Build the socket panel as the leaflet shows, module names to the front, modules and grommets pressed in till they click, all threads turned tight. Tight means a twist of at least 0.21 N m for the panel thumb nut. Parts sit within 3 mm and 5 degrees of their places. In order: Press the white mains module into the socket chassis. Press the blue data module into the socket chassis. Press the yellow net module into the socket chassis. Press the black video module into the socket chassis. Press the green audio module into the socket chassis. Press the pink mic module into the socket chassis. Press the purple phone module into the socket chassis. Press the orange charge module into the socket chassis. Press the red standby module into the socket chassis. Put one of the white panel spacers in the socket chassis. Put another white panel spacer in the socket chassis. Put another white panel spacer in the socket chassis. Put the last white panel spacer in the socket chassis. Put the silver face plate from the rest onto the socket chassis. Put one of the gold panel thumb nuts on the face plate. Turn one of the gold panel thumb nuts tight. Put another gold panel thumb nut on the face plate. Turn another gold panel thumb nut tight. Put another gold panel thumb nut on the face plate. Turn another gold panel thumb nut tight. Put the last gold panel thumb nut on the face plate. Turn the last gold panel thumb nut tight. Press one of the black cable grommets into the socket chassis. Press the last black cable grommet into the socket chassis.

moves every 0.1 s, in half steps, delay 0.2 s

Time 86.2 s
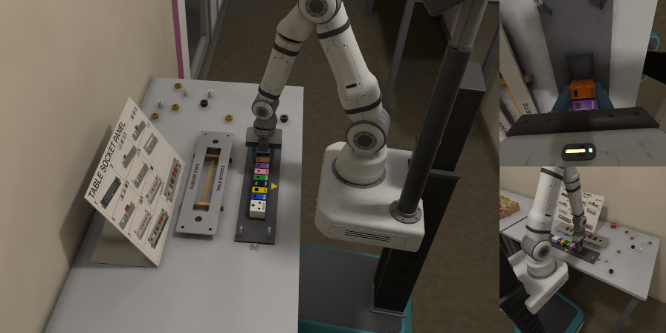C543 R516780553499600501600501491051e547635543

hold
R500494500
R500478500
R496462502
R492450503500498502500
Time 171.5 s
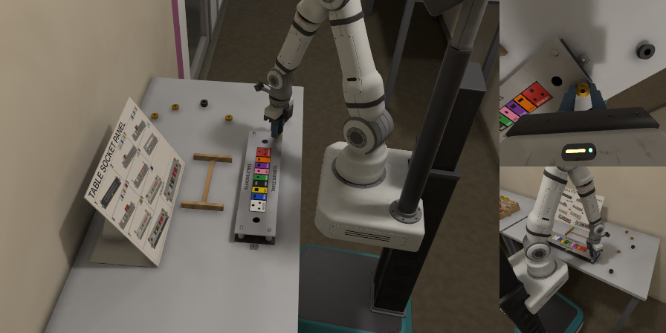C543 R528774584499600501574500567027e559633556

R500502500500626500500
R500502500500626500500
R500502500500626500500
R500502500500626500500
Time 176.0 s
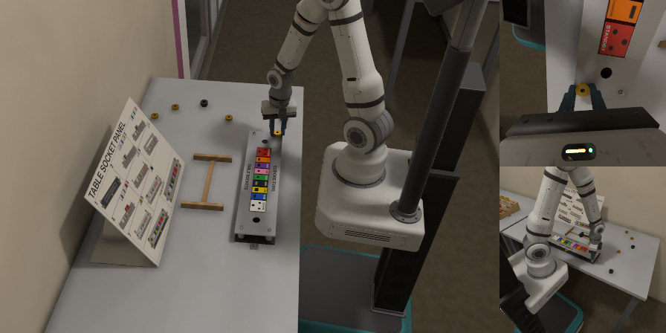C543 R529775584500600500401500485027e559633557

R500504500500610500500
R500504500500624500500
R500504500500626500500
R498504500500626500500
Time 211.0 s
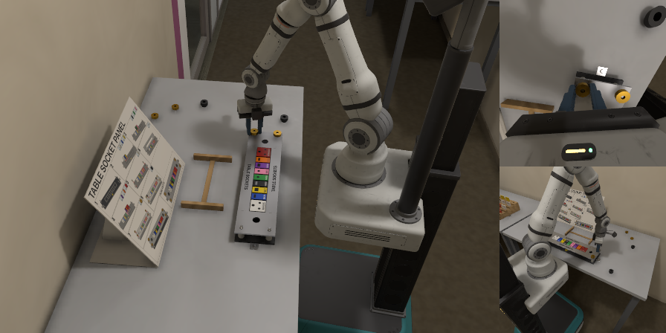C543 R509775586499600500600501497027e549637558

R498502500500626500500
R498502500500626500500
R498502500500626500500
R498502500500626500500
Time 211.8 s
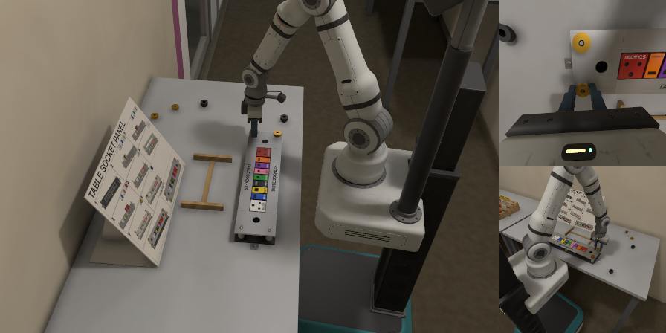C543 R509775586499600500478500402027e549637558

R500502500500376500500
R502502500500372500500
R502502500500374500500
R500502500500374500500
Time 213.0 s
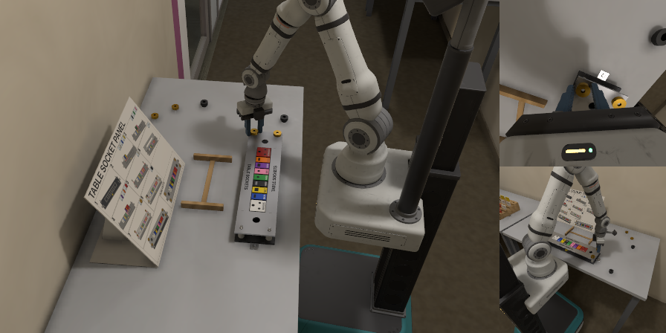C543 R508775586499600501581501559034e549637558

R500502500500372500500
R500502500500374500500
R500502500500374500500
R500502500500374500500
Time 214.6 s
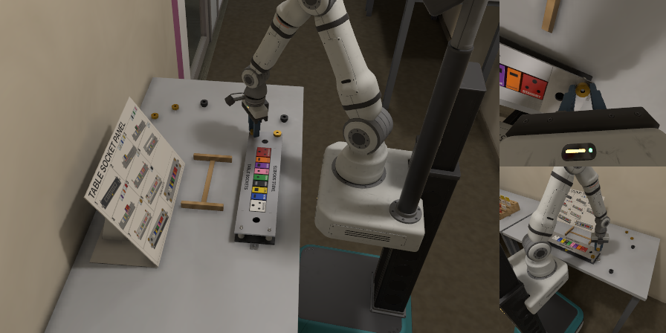C543 R508775586499600500481500598027e549637558

R500502500500626500500
R500502500500628500500
R500502500500628500500
R500502500500614500500
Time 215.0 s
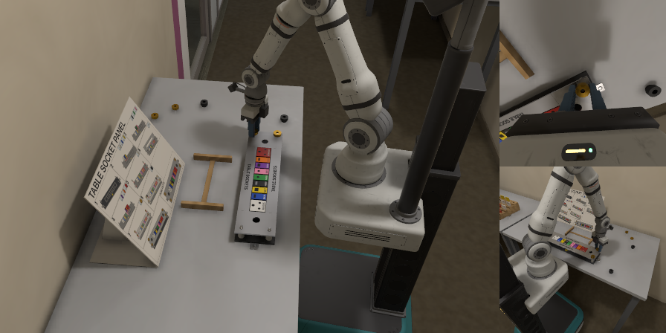C543 R508775586499600500564500577027e549638558

R500502500500588500500
R500502498500570500500
R500502498500564500500
R500502498500564500500
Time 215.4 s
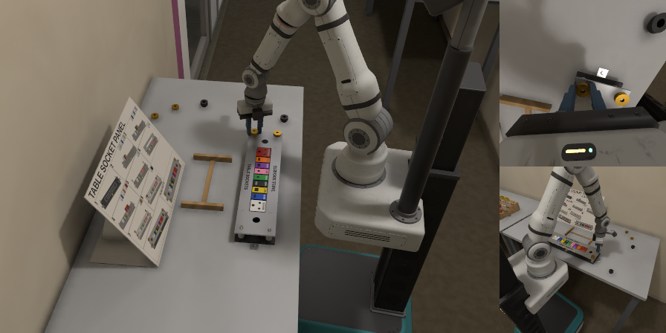C543 R509775586499600501599501514027e549638558

R500502498500562500500
R498502498500562500500
R498502498500562500500
R498502498500564500500
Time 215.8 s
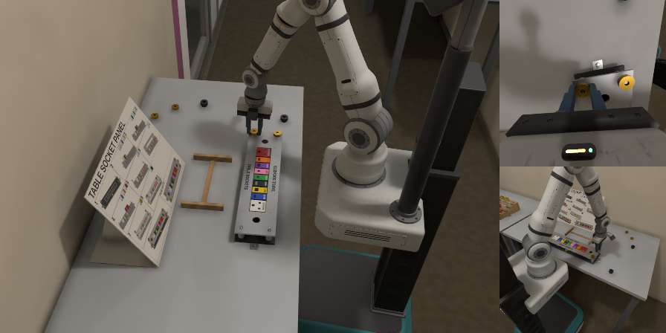C543 R509775586499600501595501470027e549637558

R498502498500564500500
R498502500500562500500
R498502500500562500500
R498502500498550500500
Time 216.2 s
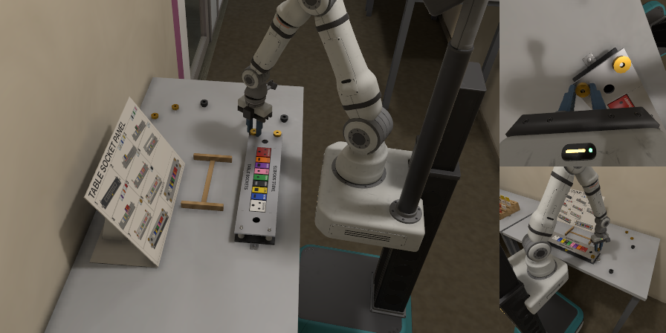C543 R509775586499600501572501431027e549638558

R500502500500490500500
hold
hold
hold
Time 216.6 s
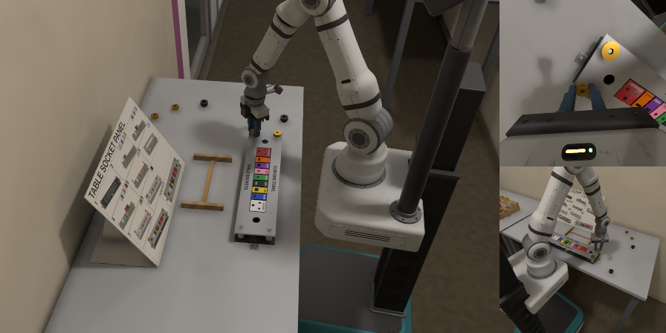C543 R508775586499600500562500422026e549638558

hold
R502502502502514500500
R502502502502528500500
R502502500500530500500
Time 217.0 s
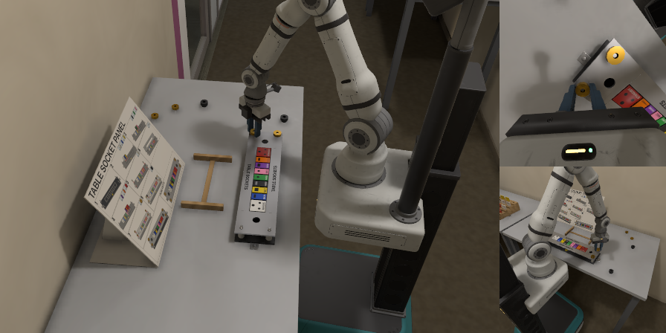C543 R509775586499600501561501421026e549638558

R500502500500524500500
R500502500500516500500
hold
hold
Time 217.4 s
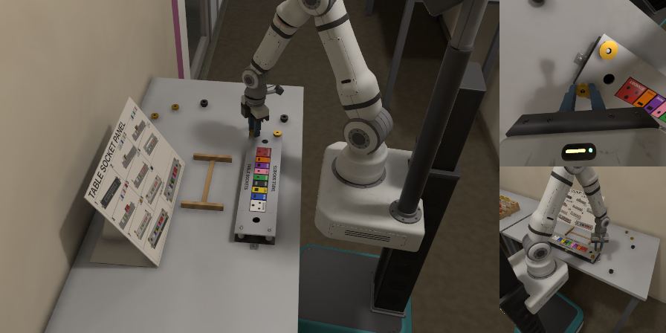C543 R509775586499600501547501412025e549638558

R500502500500512500500
R500502500500522500500
R500502500500526500500
R500502500500522500500
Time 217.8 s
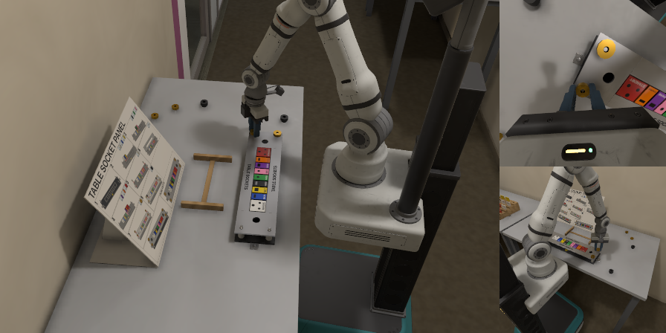C543 R509775586500600501540501408025e549638558

hold
R500502500500506500500
hold
hold
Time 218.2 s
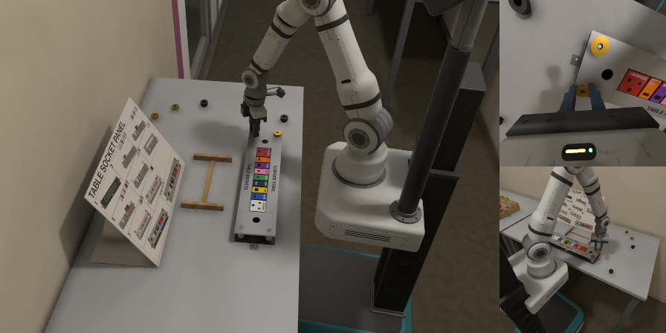C543 R509775586500600501531501405025e549638558

R500502500500506500500
R500502500500510500500
R500502500500510500500
R500502500500510500500
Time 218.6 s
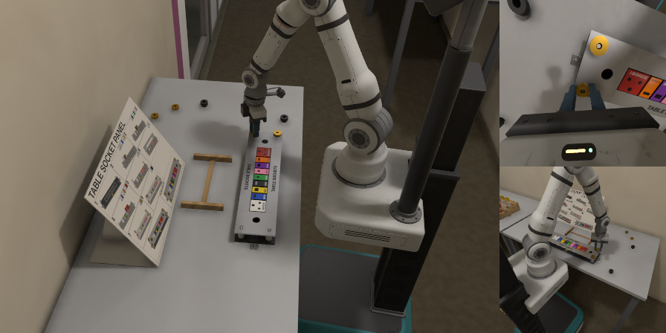C543 R509775586500600501529501404025e549638558

hold
hold
R500502500500504502514
hold
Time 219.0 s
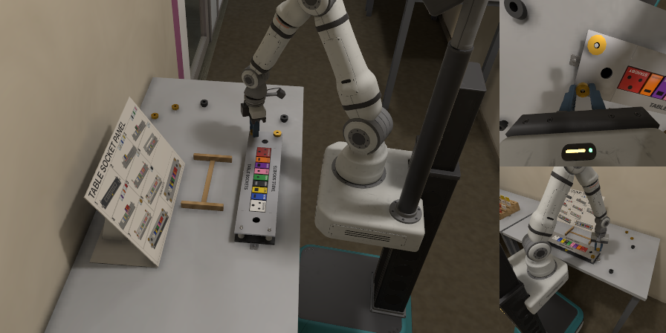C543 R509775586500600501526501403025e549638558

R500502500500502500500
hold
R500498500
R502486500500498500500
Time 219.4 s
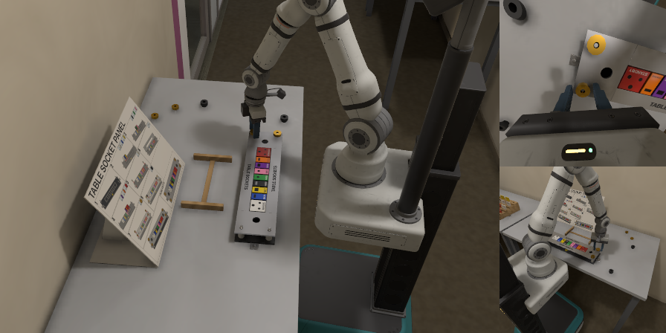C543 R509775586499600501525501403039e549638558

R500472502502494500500
R484464512502478500500
R463464524500460500507
R432476544500442500500
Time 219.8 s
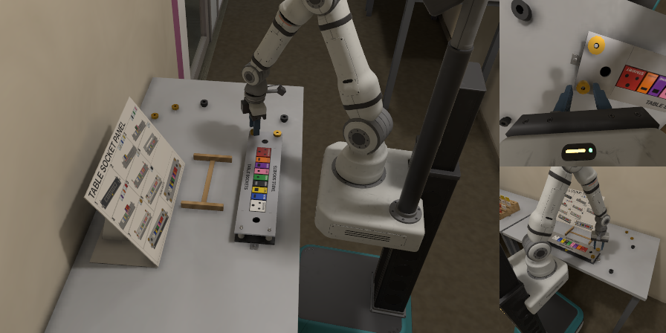C543 R508770586499600502531502405039e552635556

R408488561500430500500
R393498572500428498500
R388504573500432500500
R390510573500434500500
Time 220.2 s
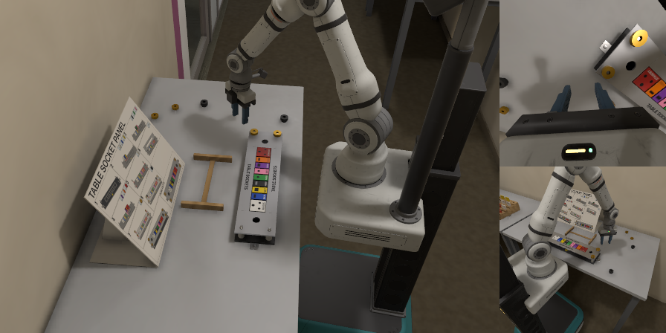C543 R491766598499600501570501428046e544641561

R390514573500436500500
R390516573500436502500
R391518571500436502500
R393520572500436502500
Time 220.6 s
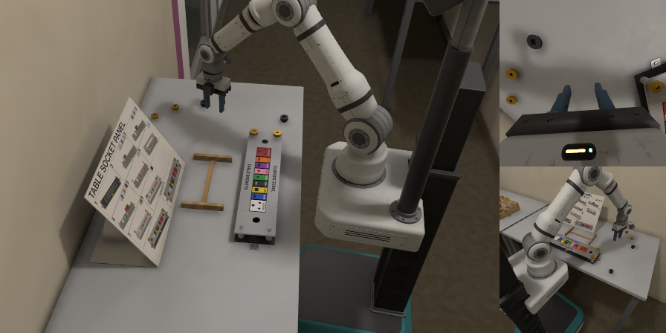C543 R468768613499600501594501467046e530655570

R393524572500436502500
R399528566502438502500
R410528560502440502500
R430526546502448500500
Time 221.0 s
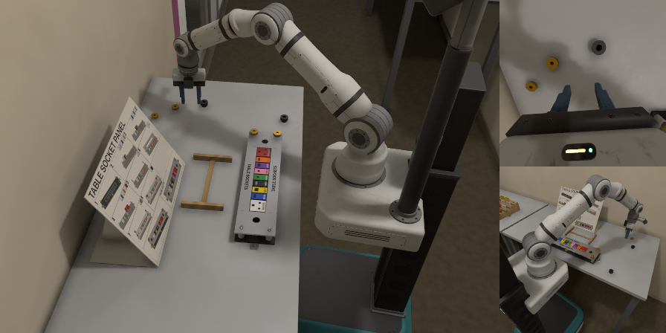C543 R446772627499600500599501512046e517676579

R450524534500458500500
R472520519500468502500
R487516510500478502500
R496508503502488502500
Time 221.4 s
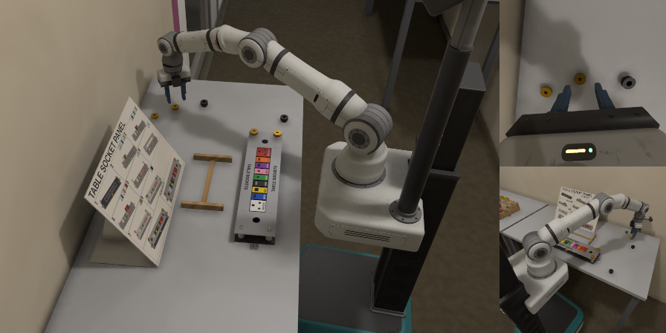C543 R435777634499600500591501542046e510695584

R498506502
hold
hold
R500514500
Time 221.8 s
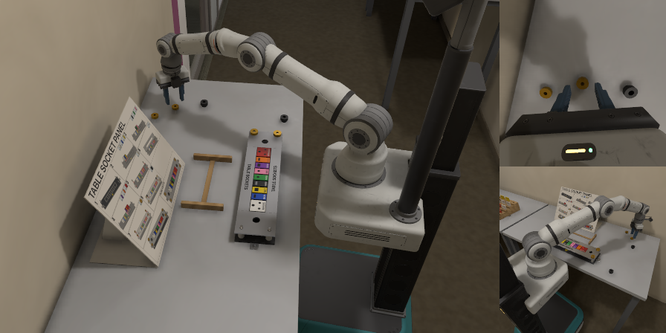C543 R435778635499600500588501547046e510696584

R500526500500502500500
R500534500
R498532500500502500460
R500524498500500500460
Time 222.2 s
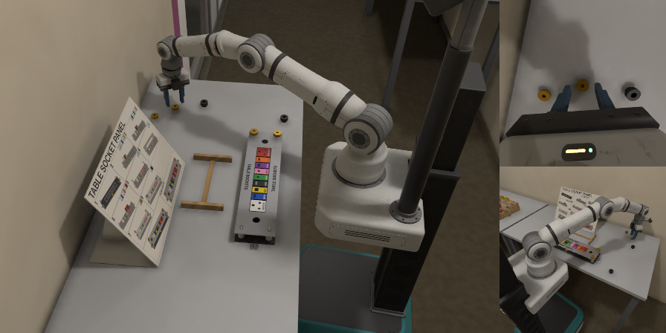C543 R434782635499600500589501546046e509698584

R500514500500500500460
R500506500
R500504500500500500463
hold
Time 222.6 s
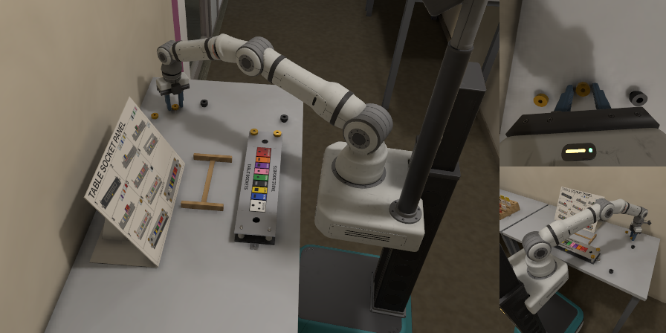C543 R434785635499600500589501546028e509700585

hold
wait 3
R500488500500496500500
R502474496500488500500
R509466477500460500500
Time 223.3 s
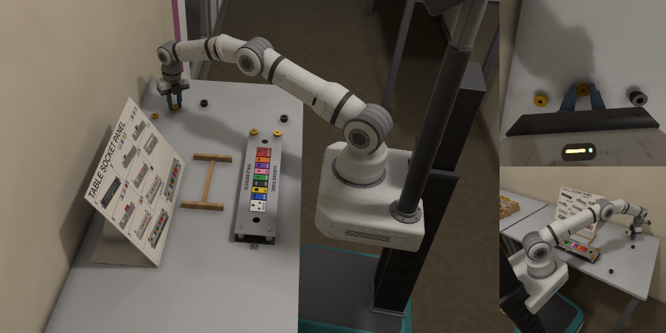C543 R434784634499600500588501547025e509700584

R520470452500430500500
R534472421500408500500
R545474397500400500500
R551476379500396498500
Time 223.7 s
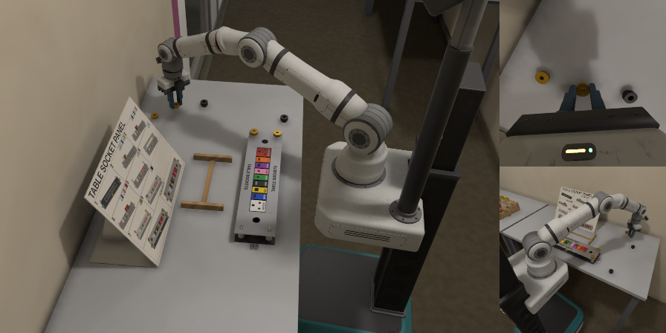C543 R438778626498600500560501580025e512685579

R554482372500398498500
R556484370498400498500
R558486370498402498500
R556488370498406498500
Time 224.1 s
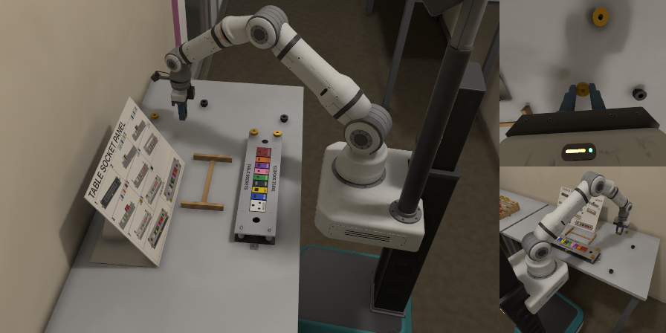C543 R448773600499600501492499600025e518664566

R556490368500408500500
R556490368500408500500
R556490368498408498500
R554492370498408498500
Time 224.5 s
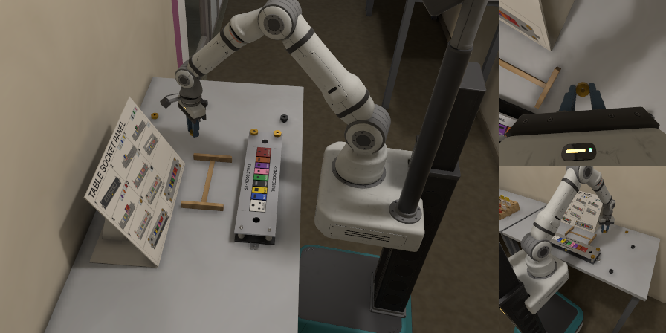C543 R460771573498600501432498574025e526650551

R554494370498408498500
R556494368500410500500
R556494368500410500500
R554496370498408500500
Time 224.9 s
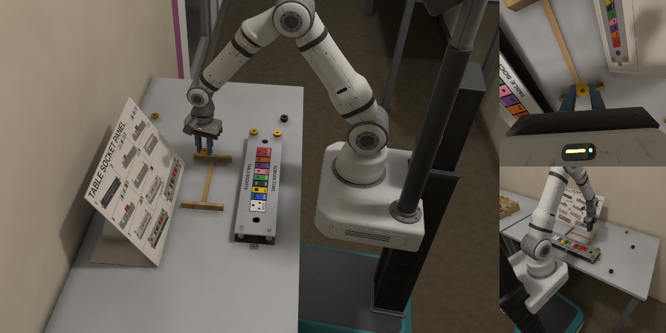C543 R471769546499600501402499517025e533642537

R554496370498406498500
R554498370498406498500
R554498368498404500500
R554500368498402500500
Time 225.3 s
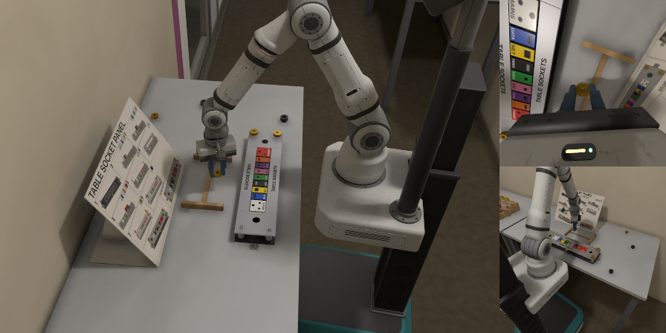C543 R483768519499600500412500453025e541637525

R552502369500398500500
R549506379500398500500
R544508390498400500500
R532510415498412498500
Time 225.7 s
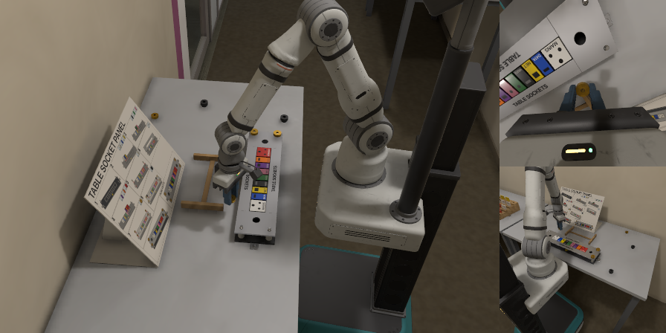C543 R494768493499600501464500407025e546636513

R521512442498428498500
R510512469498450498500
R504510486498470500500
R500506496500486500500
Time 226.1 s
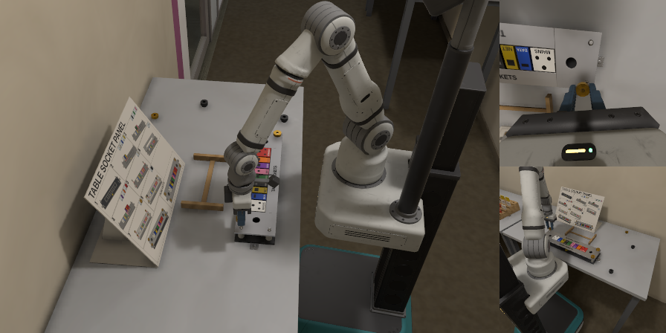C543 R499770480500600500516500401025e547637506

hold
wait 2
R498504500
R498508498
R500512498
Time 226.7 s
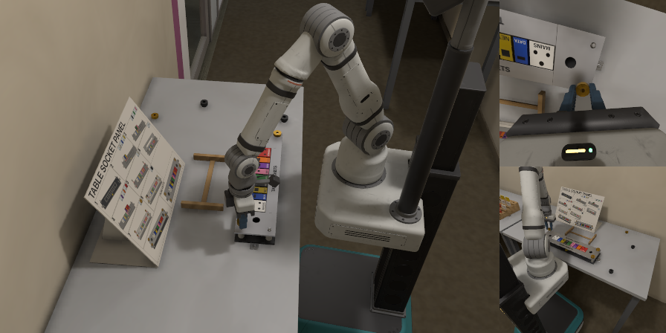C543 R500771479500600500522500402025e547637506

R500512500
R500514502
R500512502
R500508500
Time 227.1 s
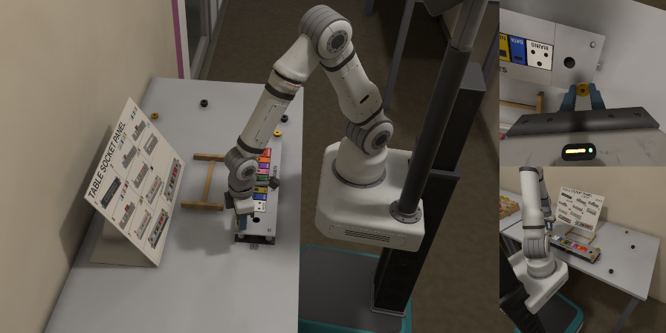C543 R499772479499600500522500402025e545638505

R500502500
hold
hold
hold
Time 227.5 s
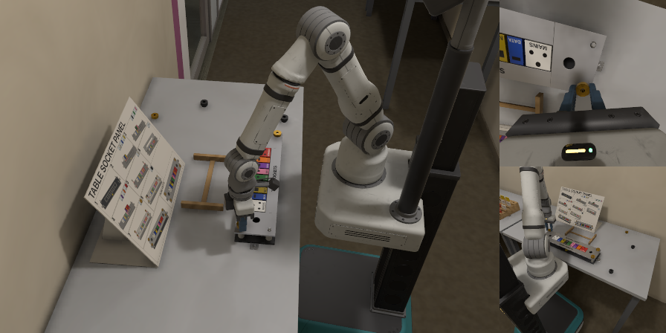C543 R499773479500600500522500402025e545638505

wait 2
R500502500500550502506
R500504500500598502500
R500504500500622500500
R500504500500624500500
R500504500500626500500
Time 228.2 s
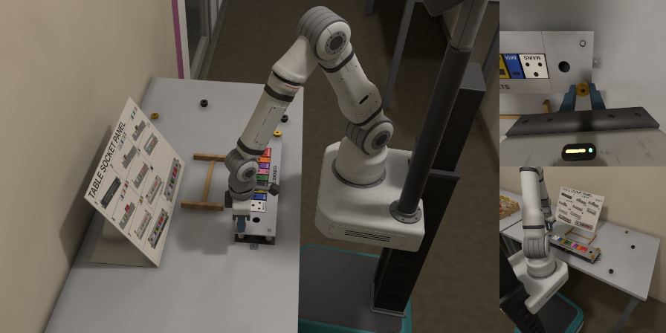C543 R499773479499600500479499402025e545638505

R500504500500626500500
R500504500500626500500
R500504502500624500500
R500504502500624500500
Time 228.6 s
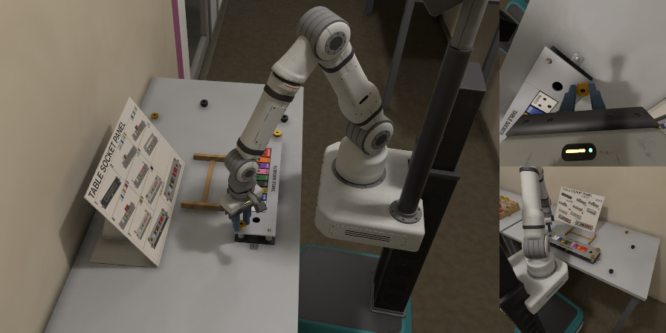C543 R499773479499600500411499455025e545638505

R500504502500626500500
R500504502500626500500
R500504500500626500500
R500504500500624500500
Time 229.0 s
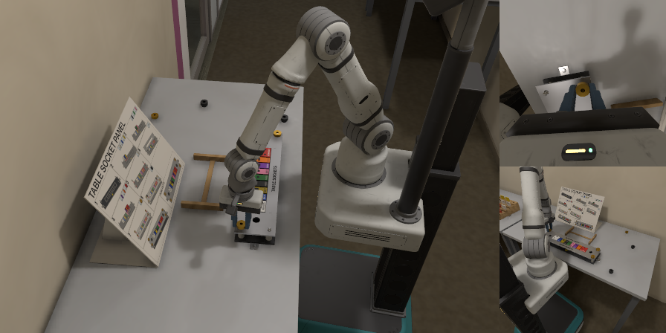C543 R499773479499600499409500540025e545638505

R500504500500624500500
R500504500500626500500
R500504500500626500500
R500504500500626500500
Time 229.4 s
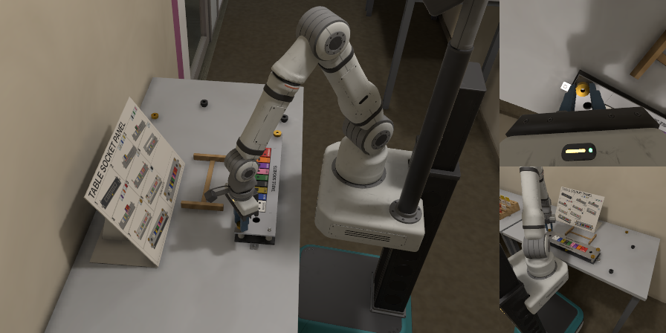C543 R499773479499600499473500596025e545638505

R500504500500624500500
R500504500500624500500
R500504500500626500500
R500504500500626500500
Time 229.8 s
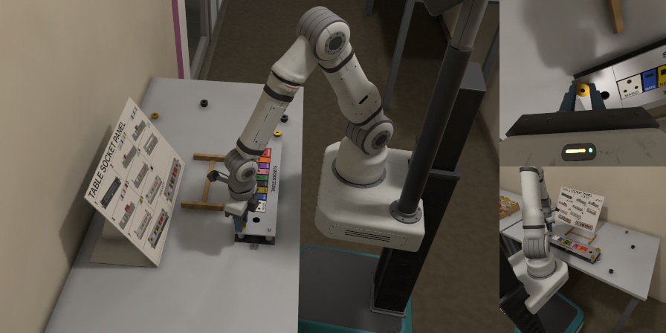C543 R499773479499600499557501582025e545638505

R500504500500626500500
R500504500500626500500
R500504500500624500500
R500504500500624500500
